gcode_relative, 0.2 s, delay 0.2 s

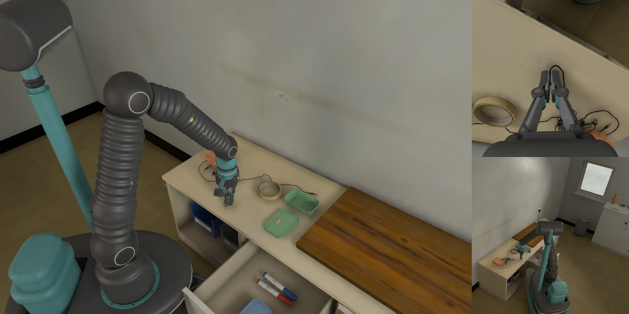R 371 265 427, 0 0 -100, -96 29 0, 1. Camera 399 -596 1282, 0 79 -61, 100 -4 -4

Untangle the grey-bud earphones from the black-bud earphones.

G91 G1 X0.0 Y0.0 Z0.0 A0.0 B0.0 C0.0 S39.9
